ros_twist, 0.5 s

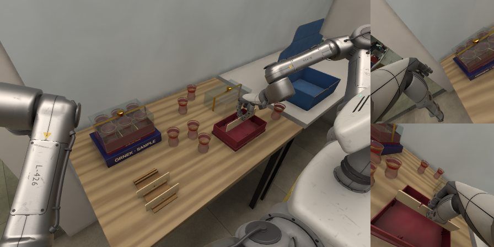R 479 -252 99, 7 1 -100, 100 -6 7, 0, tips 17 42 134, 25 56 135, 7 57 135, -11 47 60. L 622 461 275, 0 0 -100, -100 0 0, 104, tips 9 10 133, 25 -112 135, 6 -113 135, -11 -113 131. Base. Camera 99 445 700, 56 -50 -66, -66 -75 2

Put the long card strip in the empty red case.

right_twist: {linear: {x: -0.001, y: 0.000, z: -0.034}, angular: {x: 0.00, y: 0.00, z: 0.00}}
right_gripper: {position: 0.000}
right_thumb: {thumb_x: 0.000, thumb_y: -0.002, thumb_z: 0.000}
right_index: {index_x: 0.000, index_y: 0.000, index_z: 0.000}
right_middle: {middle_x: 0.000, middle_y: 0.000, middle_z: 0.000}
right_ring: {ring_x: 0.000, ring_y: 0.000, ring_z: 0.000}
left_twist: {linear: {x: 0.000, y: 0.000, z: 0.000}, angular: {x: 0.00, y: 0.00, z: 0.00}}
left_gripper: {position: 0.104}
left_thumb: {thumb_x: 0.000, thumb_y: 0.000, thumb_z: 0.000}
left_index: {index_x: 0.000, index_y: 0.000, index_z: 0.000}
left_middle: {middle_x: 0.000, middle_y: 0.000, middle_z: 0.000}
left_ring: {ring_x: 0.000, ring_y: 0.000, ring_z: 0.000}
cmd_vel: {linear: {x: 0.000, y: 0.000}, angular: {z: 0.000}}
